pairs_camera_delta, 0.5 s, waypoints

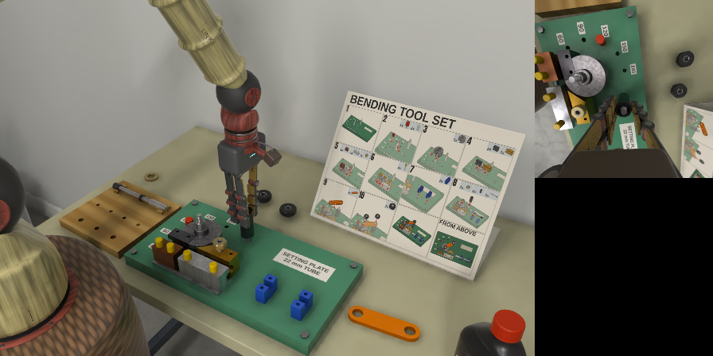R -45 72 1065, 3 83 55, 63 -44 64, 29. Base. Camera 754, -3 -83 -55

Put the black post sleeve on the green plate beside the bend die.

position x=+0 y=+13 z=+7 grip=-29 | base forward=+0 left=+0 turn_left=+0.0
